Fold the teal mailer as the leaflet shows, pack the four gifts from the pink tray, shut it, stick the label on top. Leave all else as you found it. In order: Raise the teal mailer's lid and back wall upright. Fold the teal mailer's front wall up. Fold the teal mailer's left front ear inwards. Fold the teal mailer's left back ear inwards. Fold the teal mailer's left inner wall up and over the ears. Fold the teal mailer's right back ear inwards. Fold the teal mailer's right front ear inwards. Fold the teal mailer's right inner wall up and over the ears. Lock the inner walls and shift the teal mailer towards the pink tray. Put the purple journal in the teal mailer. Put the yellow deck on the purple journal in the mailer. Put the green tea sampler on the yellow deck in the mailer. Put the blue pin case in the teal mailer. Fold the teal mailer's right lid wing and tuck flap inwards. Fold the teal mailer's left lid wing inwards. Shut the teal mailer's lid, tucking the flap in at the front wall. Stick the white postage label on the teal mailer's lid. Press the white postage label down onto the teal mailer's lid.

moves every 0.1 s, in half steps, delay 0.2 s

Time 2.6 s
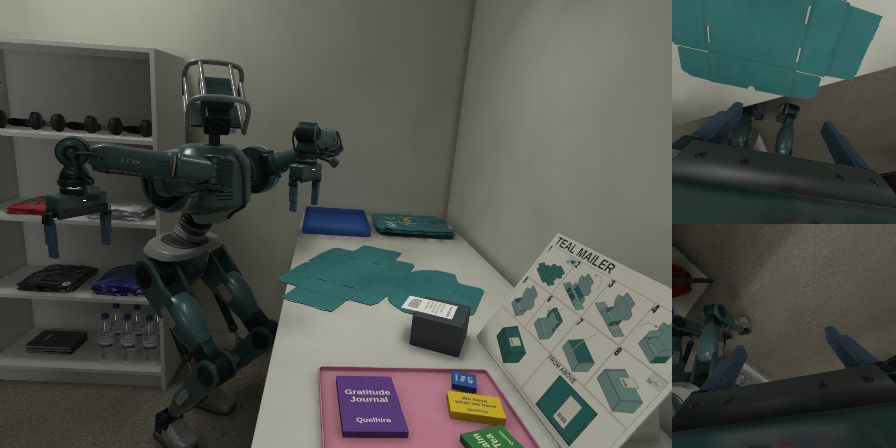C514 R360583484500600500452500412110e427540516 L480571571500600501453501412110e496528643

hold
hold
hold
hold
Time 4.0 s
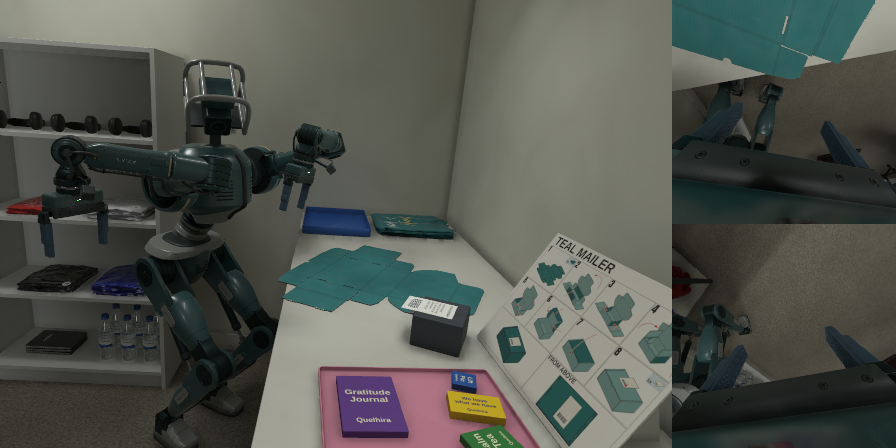C514 R360583484500600500452500413110e427540516 L469571565475596490472483406110e498529644

L444466463497456559500e510510510
L447454460501450564500e510512513
L454440456505448571500e510514513
L465430450511444576500e510514513
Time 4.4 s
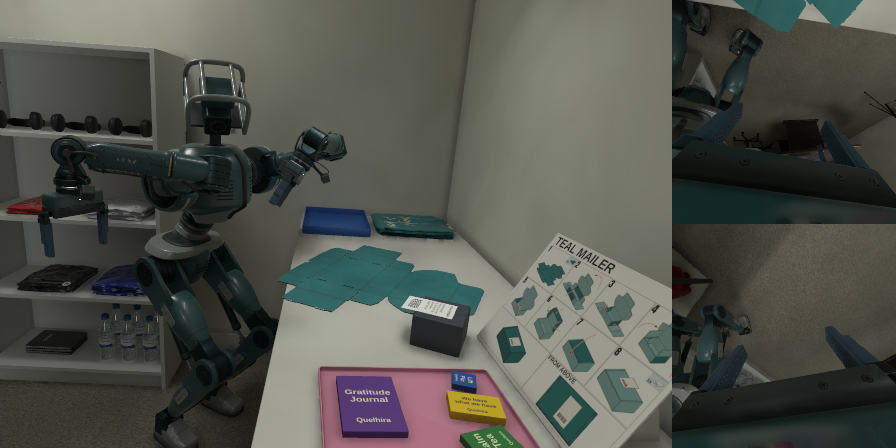C514 R360583484500600500452500413110e427540516 L457565558445579475511476403110e500531646

L485422445515440584500e511514514
L505416442521440589500e511516514
L527416439526440595500e511518514
L551420438532438601500e511520514
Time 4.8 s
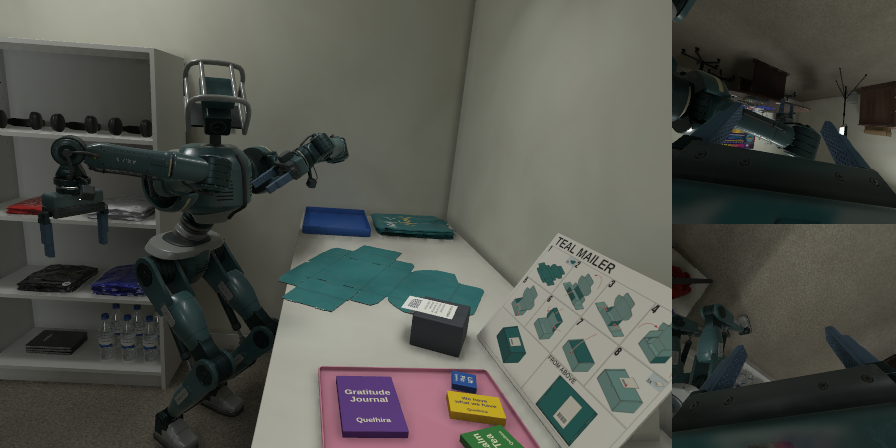C514 R360583484500600500452500413110e427540516 L451550547424543451557505418110e502534648

L578430440536438605500e511518517
L604446443539440613500e511518517
L623470448540442618500e511520517
L639498458543442618500
